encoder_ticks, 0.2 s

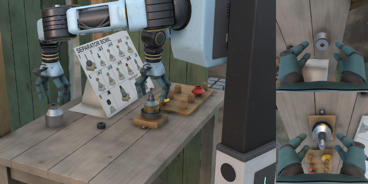R joints 79 16 -106 106 74 -75 69, 345 11 95, 0 0 -100, 91 41 0, 75, tips 19 -47 131, 19 45 131, -19 45 131, -19 -45 131. L joints 79 48 -98 73 -92 72 50, 546 319 103, -1 -1 -100, 91 41 -1, 66, tips 19 41 131, 19 -41 131, -19 -41 131, -19 41 131. Torso joints 805. Base. Camera -805 993 640, 74 -59 -33, -62 -78 0
2944,2226,844,3252,2888,1192,2837,75,19,-47,131,19,45,131,-19,45,131,-19,-45,131,2950,2590,928,2874,1004,2870,2615,66,19,41,131,19,-41,131,-19,-41,131,-19,41,131,805,0,0,2048

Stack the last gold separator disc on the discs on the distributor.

2985,2336,847,3298,2922,1195,2764,82,19,-49,131,19,49,131,-19,48,131,-19,-48,131,2950,2589,928,2874,1003,2870,2616,67,19,42,131,19,-41,131,-19,-41,131,-19,41,131,806,0,0,2048
